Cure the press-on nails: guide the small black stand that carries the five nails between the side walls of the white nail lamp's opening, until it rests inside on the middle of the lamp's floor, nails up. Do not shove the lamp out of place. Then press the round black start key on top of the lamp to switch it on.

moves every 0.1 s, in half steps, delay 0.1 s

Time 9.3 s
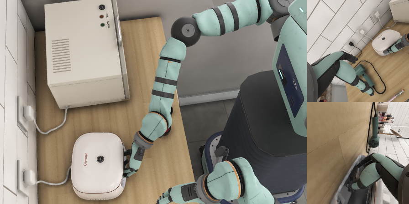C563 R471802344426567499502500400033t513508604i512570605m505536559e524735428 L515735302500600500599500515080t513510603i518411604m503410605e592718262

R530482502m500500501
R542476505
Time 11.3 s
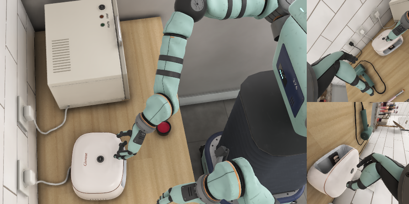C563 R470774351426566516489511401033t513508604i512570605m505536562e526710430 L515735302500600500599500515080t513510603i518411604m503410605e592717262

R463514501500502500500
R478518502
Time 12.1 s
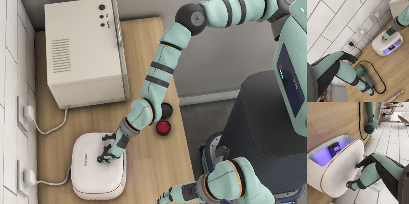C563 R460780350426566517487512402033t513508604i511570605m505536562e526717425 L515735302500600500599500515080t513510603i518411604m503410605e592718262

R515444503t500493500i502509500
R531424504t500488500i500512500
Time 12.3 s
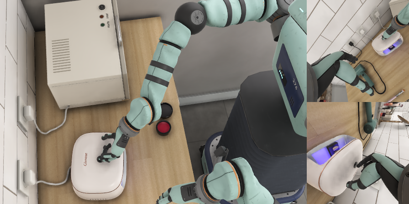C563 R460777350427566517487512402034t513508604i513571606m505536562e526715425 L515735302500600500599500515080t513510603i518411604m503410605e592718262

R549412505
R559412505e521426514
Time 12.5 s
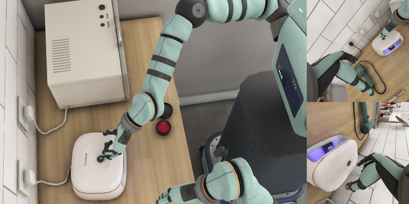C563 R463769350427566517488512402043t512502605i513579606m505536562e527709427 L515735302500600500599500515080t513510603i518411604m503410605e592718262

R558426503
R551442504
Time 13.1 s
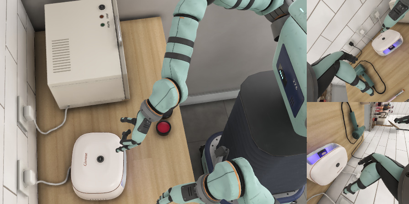C563 R476752351427566518487512402052t513496604i513583606m505536562e532693432 L515735302500600500599500515080t513510603i518411604m503410605e592718262

hold
hold
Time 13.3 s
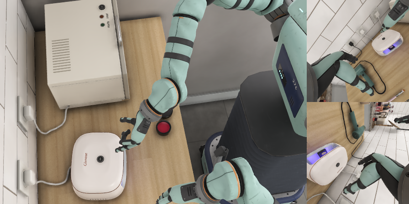C563 R476752351427566518487512402052t513496604i513583606m505536562e532693431 L515735302500600500599500515080t513510603i518411604m503410605e592718262

hold
R502498503
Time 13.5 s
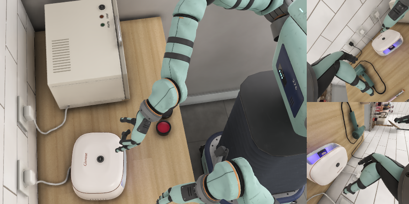C563 R476752351427566518487512402052t513496604i513583606m505536562e532693431 L515735302500600500599500515080t513510603i518411604m503410605e592718262

hold
hold
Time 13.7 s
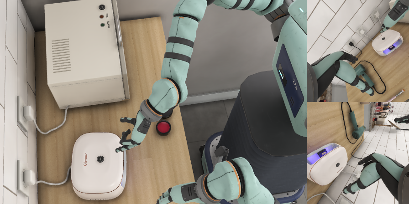C563 R476752351427566518487512402052t513496604i513583606m505536562e532693431 L515735302500600500599500515080t513510603i518411604m503410605e592718262

hold
hold
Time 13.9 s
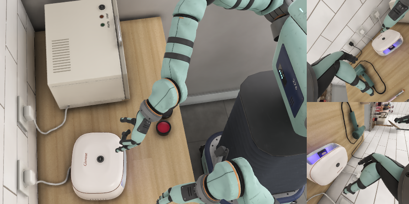C563 R476752351427566518487512402052t513496604i513583606m505536562e532693431 L515735302500600500599500515080t513510603i518411604m503410605e592718262

hold
hold
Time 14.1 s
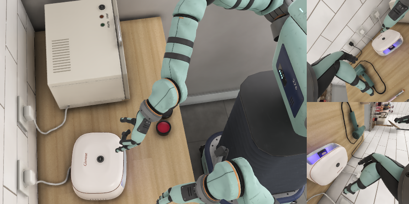C563 R476752351427566518487512402052t513496604i513583606m505536562e532693431 L515735302500600500599500515080t513510603i518411604m503410605e592718262

hold
hold
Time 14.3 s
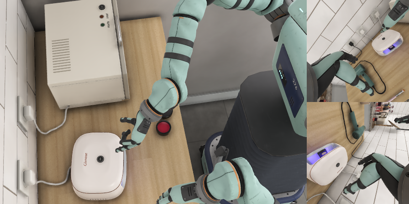C563 R476752351427566518487512402052t513496604i513583606m505536562e532693431 L515735302500600500599500515080t513510603i518411604m503410605e592718262

done
